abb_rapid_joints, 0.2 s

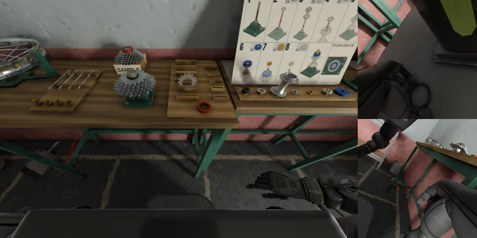R joints 81 125 -121 137 -41 51 84, 181 -267 670, 0 42 -91, 34 85 40, 36, tips 13 6 104, 13 73 105, 5 37 63, -8 34 56, -18 33 50. L joints -8 32 -115 62 -74 -57 132, -46 185 246, -3 1 -100, -82 58 3, 31, tips 13 -9 91, 13 -70 91, 5 -37 62, -8 -34 55, -18 -33 50. Torso joints 473. Base. Head 0 52. Camera 125 -1 1137, 62 0 -79, 0 -100 0
T_ROB_R: MoveAbsJ [80.7,124.7,-120.5,136.8,-41.4,50.6,84.0], vmax, fine, tool0;
T_ROB_R: g_MoveTo 36.4;
T_ROB_R: Set_thumb [12.7,5.9,104.5];
T_ROB_R: Set_index [12.9,73.0,105.2];
T_ROB_R: Set_middle [5.4,36.7,62.6];
T_ROB_R: Set_ring [-8.2,34.0,55.7];
T_ROB_R: Set_little [-18.1,33.2,50.2];
T_ROB_L: MoveAbsJ [-7.5,32.2,-114.8,62.5,-74.3,-56.9,131.7], vmax, fine, tool0;
T_ROB_L: g_MoveTo 31.3;
T_ROB_L: Set_thumb [13.1,-9.3,90.8];
T_ROB_L: Set_index [12.7,-69.7,91.3];
T_ROB_L: Set_middle [5.0,-36.8,62.2];
T_ROB_L: Set_ring [-8.0,-33.6,55.2];
T_ROB_L: Set_little [-18.2,-32.7,49.7];
Set_torso [473.3];
Set_base [0.0,0.0,0.0];
Set_head [0.1,51.9];

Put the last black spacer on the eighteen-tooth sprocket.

T_ROB_R: MoveAbsJ [80.7,124.7,-120.5,136.9,-41.4,50.6,84.1], vmax, fine, tool0;
T_ROB_R: Set_thumb [12.8,5.7,104.5];
T_ROB_R: Set_index [13.1,72.8,105.4];
T_ROB_R: Set_middle [5.4,36.7,62.7];
T_ROB_R: Set_little [-17.8,33.3,49.8];
T_ROB_L: MoveAbsJ [-7.5,32.0,-114.8,62.2,-74.1,-56.6,131.6], vmax, fine, tool0;
T_ROB_L: g_MoveTo 24.2;
T_ROB_L: Set_thumb [13.1,-14.3,90.8];
T_ROB_L: Set_index [12.7,-64.8,92.1];
T_ROB_L: Set_middle [5.1,-36.1,63.0];
T_ROB_L: Set_ring [-8.1,-33.6,55.3];
T_ROB_L: Set_little [-18.1,-32.7,49.7];
Set_base [0.0,-0.2,0.0];
